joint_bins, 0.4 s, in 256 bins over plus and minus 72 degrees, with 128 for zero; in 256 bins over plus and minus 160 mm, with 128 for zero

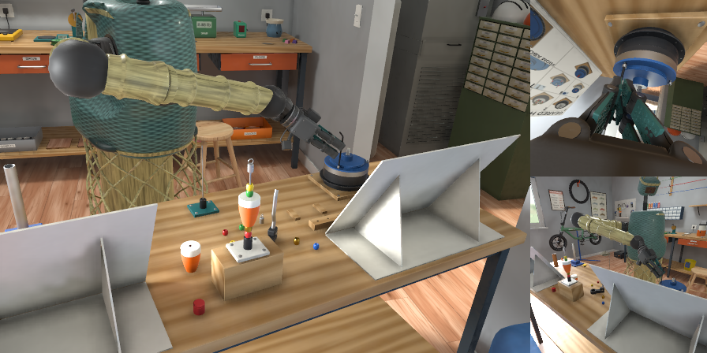R joints 102 18 74 113 44 35 -113, 678 283 140, 42 71 -56, -86 51 0, 3. Torso joints 555. Camera 1502 -578 613, -72 54 -44, 58 81 5

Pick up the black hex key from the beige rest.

128 128 128 128 128 128 128 77 128
